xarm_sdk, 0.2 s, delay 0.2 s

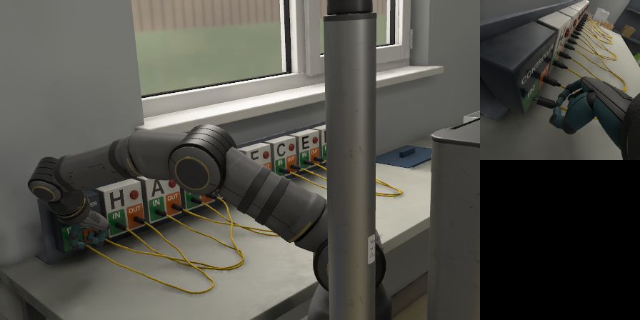R 593 168 46, 41 13 -90, -12 -97 -19, 0, tips 14 29 91, 17 44 92, 5 38 53. Base. Camera -392 623 487, 71 -65 -25, -68 -73 -6
arm.set_servo_cartesian([593.2, 167.6, 46.3, -168.1, -22.8, -11.5])
arm.set_gripper_position(0)
arm.move_thumb(14.4, 29.5, 90.6)
arm.move_index(17.2, 43.8, 92.0)
arm.move_middle(5.5, 37.9, 52.5)
base.move(0.0, 0.0, 0.0)

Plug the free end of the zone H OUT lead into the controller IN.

arm.set_servo_cartesian([607.7, 171.7, 46.3, -168.2, -22.8, -11.6])
arm.move_thumb(15.4, 34.8, 88.3)
arm.move_index(17.2, 37.8, 88.2)
arm.move_middle(5.5, 38.0, 52.4)
base.move(0.0, -0.1, 0.0)
